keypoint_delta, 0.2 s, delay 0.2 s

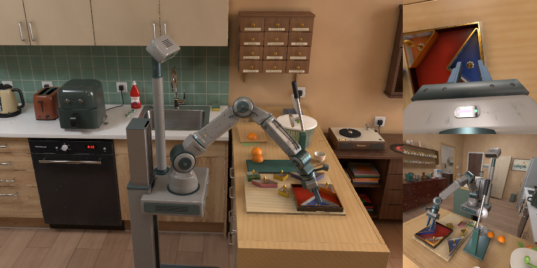R 545 1044 1619, 43 90 -5, -10 -1 -99, 37. Base. Camera 1108, 0 40 92, 100 1 0

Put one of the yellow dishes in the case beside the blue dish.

R466452523501500502503500502 B500500500
